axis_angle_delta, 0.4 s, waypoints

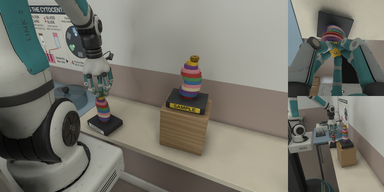R 391 146 178, 0 0 -100, -79 -61 0, 20, tips 0 -18 146, 15 -6 145, 14 9 146, -7 18 146, -18 -6 147. Camera -78 -296 523, 76 40 -51, 45 -89 -3

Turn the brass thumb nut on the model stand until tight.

position: -0.1 0.0 -0.2; rotation: -0.47 0.19 -0.86 0.1; gripper: 2.5; thumb: 0.0 -0.4 0.0; index: 0.3 0.0 0.0; middle: 0.1 0.4 0.0; ring: -0.3 0.2 0.0; little: -0.4 -0.1 0.0
